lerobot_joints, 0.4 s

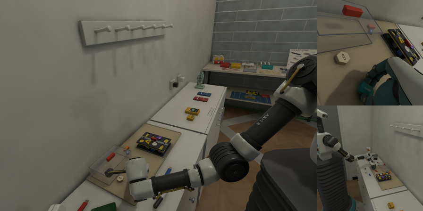R joints 33 -4 47 -41 -82 97, 537 -292 844, 0 0 -100, 5 -100 0, 19, tips 15 28 124, 24 62 126, 6 63 125, -10 40 63, -21 39 57. Torso joints 456. Base. Camera 443 218 1487, -2 -89 -45, -100 4 -3
{"j1.pos": 32.9, "j2.pos": -4.4, "j3.pos": 46.6, "j4.pos": -41.4, "j5.pos": -81.9, "j6.pos": 96.5, "grip.pos": 20, "thumb_x.pos": 15.2, "thumb_y.pos": 28.2, "thumb_z.pos": 124.2, "index_x.pos": 24.2, "index_y.pos": 62.4, "index_z.pos": 125.7, "middle_x.pos": 6.1, "middle_y.pos": 63.0, "middle_z.pos": 125.2, "ring_x.pos": -9.5, "ring_y.pos": 39.7, "ring_z.pos": 62.9, "little_x.pos": -20.9, "little_y.pos": 39.2, "little_z.pos": 56.8, "t1.pos": 455.8, "forward.pos": 0.0, "left.pos": 0.0, "turn_left.pos": 0.0}

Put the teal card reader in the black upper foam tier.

{"j1.pos": 22.7, "j2.pos": 0.9, "j3.pos": 68.0, "j4.pos": -35.6, "j5.pos": -82.2, "j6.pos": 78.9, "grip.pos": 5, "thumb_x.pos": 16.1, "thumb_y.pos": 42.9, "thumb_z.pos": 120.3, "index_x.pos": 22.1, "index_y.pos": 54.2, "index_z.pos": 123.6, "middle_x.pos": 6.1, "middle_y.pos": 56.0, "middle_z.pos": 122.2, "ring_x.pos": -9.4, "ring_y.pos": 39.6, "ring_z.pos": 58.1, "little_x.pos": -20.8, "little_y.pos": 39.2, "little_z.pos": 54.2, "t1.pos": 455.8, "forward.pos": 0.0, "left.pos": 0.1, "turn_left.pos": 0.0}
